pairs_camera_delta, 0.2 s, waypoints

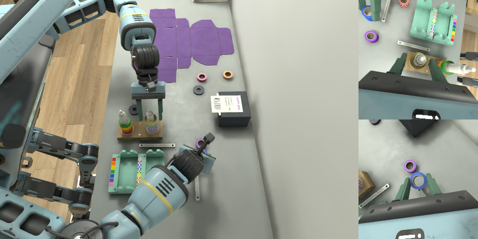R 77 119 890, 27 -3 96, 90 37 -24, 41. L -101 -10 914, 2 91 40, -100 3 0, 58. Base. Camera 882, -1 -52 -85

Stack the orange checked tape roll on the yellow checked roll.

R: position x=-45 y=-20 z=-9 rotation rx=-0.1 ry=-2.3 rz=-3.8 grip=-5 | L: position x=+0 y=-22 z=-9 rotation rx=+0.1 ry=+0.0 rz=-0.1 | base forward=+0 left=+0 turn_left=+0.0
